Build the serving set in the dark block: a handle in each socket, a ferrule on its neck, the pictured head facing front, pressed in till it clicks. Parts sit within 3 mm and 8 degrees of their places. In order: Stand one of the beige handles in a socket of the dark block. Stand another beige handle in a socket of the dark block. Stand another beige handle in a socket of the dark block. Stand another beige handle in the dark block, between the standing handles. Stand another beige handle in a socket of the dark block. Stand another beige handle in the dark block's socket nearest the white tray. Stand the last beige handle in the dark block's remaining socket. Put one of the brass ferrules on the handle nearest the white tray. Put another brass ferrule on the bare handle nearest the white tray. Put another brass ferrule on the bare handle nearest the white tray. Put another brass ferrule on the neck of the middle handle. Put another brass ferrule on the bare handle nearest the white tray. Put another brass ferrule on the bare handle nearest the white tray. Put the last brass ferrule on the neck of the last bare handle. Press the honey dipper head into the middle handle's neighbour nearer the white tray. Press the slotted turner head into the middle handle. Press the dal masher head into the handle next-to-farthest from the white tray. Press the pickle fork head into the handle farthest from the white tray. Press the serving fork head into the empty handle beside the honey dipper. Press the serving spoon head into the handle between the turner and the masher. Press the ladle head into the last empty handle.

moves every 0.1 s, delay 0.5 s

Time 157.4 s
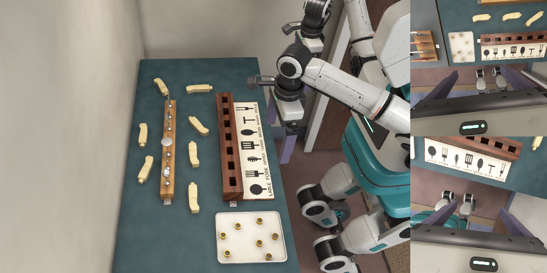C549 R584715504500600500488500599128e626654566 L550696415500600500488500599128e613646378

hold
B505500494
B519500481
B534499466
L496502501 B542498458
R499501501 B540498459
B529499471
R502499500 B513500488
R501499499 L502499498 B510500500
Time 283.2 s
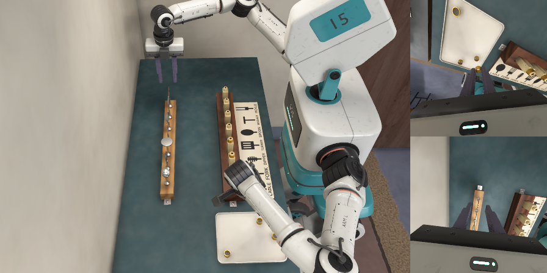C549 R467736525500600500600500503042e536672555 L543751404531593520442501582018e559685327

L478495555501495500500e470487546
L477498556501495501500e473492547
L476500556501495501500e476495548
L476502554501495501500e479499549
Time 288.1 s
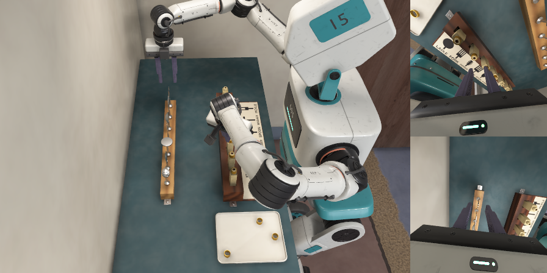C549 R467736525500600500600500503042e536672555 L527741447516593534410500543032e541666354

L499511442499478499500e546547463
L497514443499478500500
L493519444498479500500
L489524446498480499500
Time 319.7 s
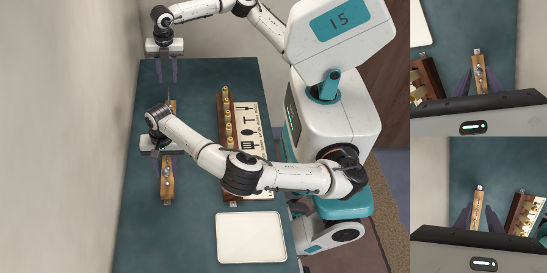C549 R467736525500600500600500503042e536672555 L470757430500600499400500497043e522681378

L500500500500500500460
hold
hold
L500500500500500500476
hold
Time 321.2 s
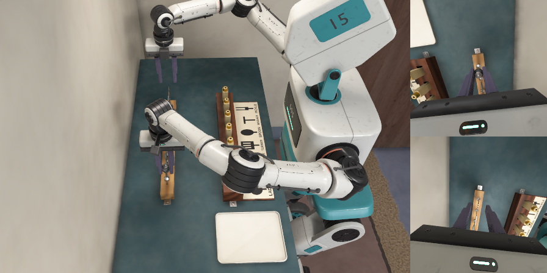C549 R467736525500600500600500503042e536672555 L476746434500600499400500497024e525675377

L549480529e511481512
L547482527e511483513
L543485525e510485514
L534490521501501499500e508489512
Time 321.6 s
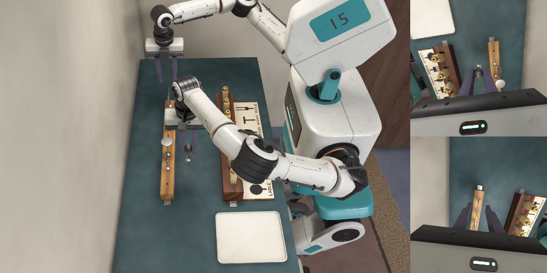C549 R467736525500600500600500503042e536672555 L496736445499600500400499497024e531665378

L524496515
L515500508
L506501503500500500500
hold
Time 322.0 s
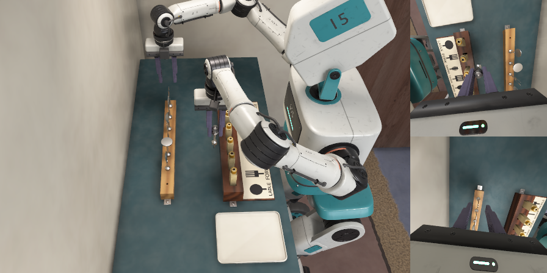C549 R467736525500600500600500503042e536672555 L515729455499600499400499497024e536657384

hold
hold
hold
hold
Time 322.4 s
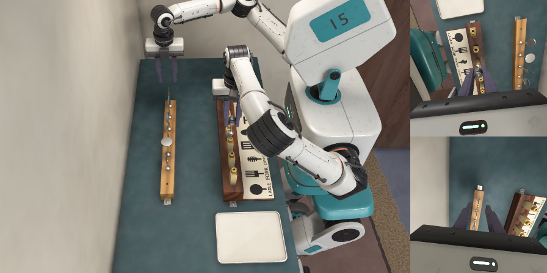C549 R467736525500600500600500503042e536672555 L524727460500600500400500498024e537655386

hold
L499500503
L499501505499499499500
L499503505
L499504503
L500506501
L500508500
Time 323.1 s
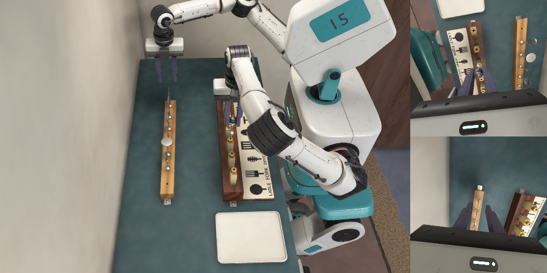C549 R467736525500600500600500503042e536672555 L524727461500600500400500498024e537655387

L500511500
L500513500
L500513500
L500515500
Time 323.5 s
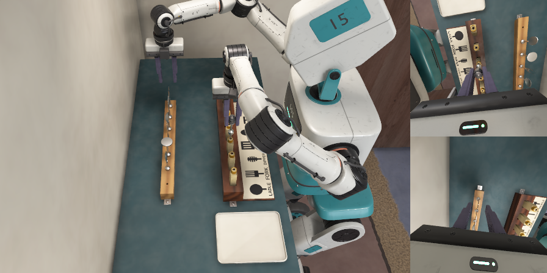C549 R467736525500600500600500503042e536672555 L524729462501600499400501497024e536656389

L500515500
L500518500
L500515500
L500514499500500499500
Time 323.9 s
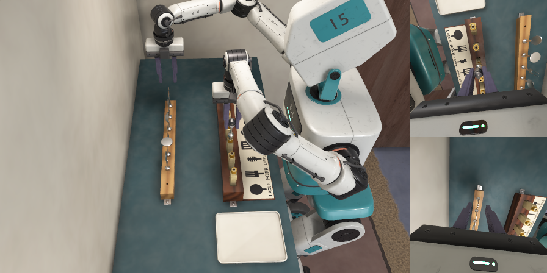C549 R467735525500600500600500503042e536672555 L524733462501600499400501497024e535657389

hold
hold
hold
hold
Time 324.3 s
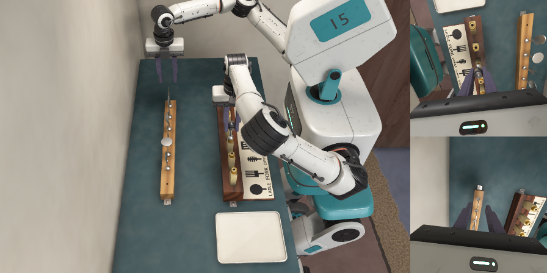C549 R468735525500600500600500503042e536672555 L524736463500600500400500497024e534658389

L501508498
L501503498
L501499498
L501497498
L501496499
hold
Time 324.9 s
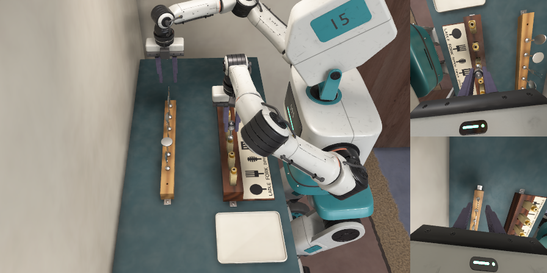C549 R467736525500600500600500503042e536672555 L524736463500600500400500496024e534658389

L500498500
hold
hold
hold
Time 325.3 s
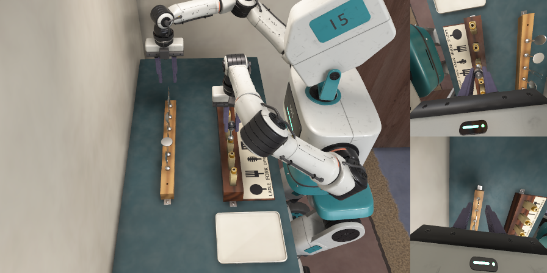C549 R467736525500600500600500503042e536672555 L524735462501600500400501497024e534658389

L500502499
L500504499
hold
L500501500
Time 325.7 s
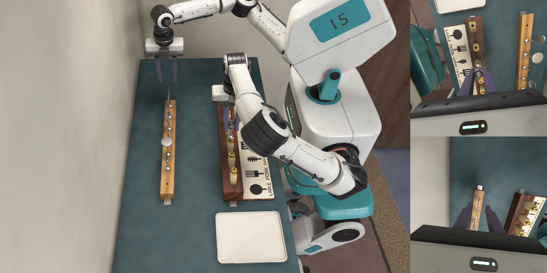C549 R467735525500600500600500503042e536672555 L524735462501600499400501497024e534658389

hold
L501500500499500500500
R500500500500500500488 L500500500500500500519
hold
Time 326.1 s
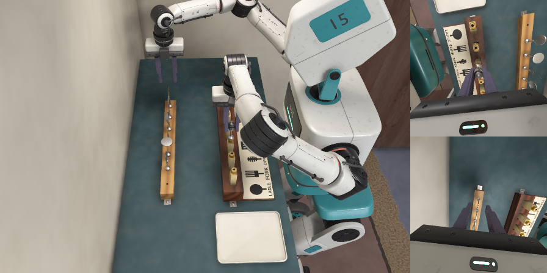C549 R467736525500600500600500503042e536672555 L524736462501600500400501497024e534658388

hold
hold
hold
hold
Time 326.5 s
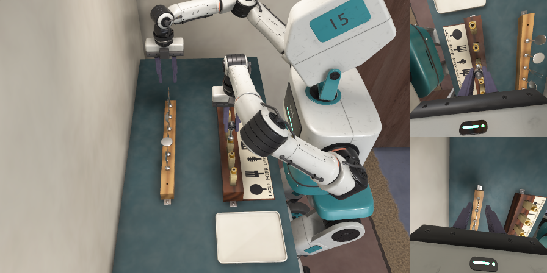C549 R467736525500600500600500503042e536672555 L524736462501600500400501497024e534658389

R500501498 L500498500
R500503487 L500484500e506492501
R501506476 L499470497
R502509469 L492472481
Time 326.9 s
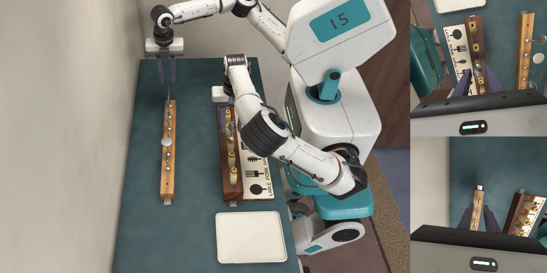C549 R467735525500600500600500503030e536672555 L524736462501600500400501497043e534658389

R502511469 L484482463
R501512477 L478493451
R500511487 L477501448
R500507495 L477506447e507511459
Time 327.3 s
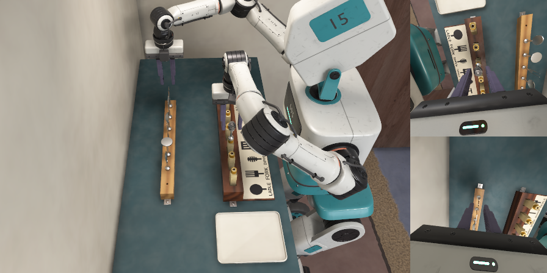C549 R467737518500600500600500503030e534672553 L523728461501600500400501497043e536656388

L477507447e509512462
L477506447e510514464
L476507447e510515466
L476507446499500501500
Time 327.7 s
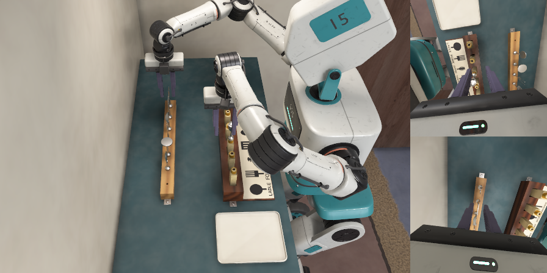C549 R468742510500600500600500503030e531673549 L515725443501600500400501497043e537658371

L476507447
L477508447
L477508448
L479509452e509512483
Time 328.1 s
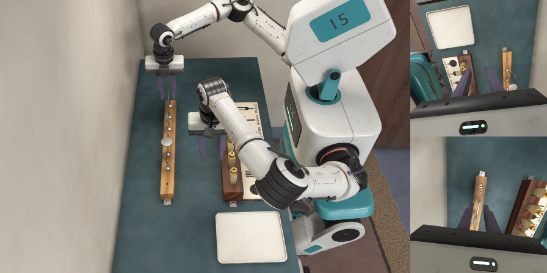C549 R468742509500600500600500503030e531673549 L503728417501600500400501497043e541664355

L481509458500501501500e508509487
L486509470
L491509481
L496505491
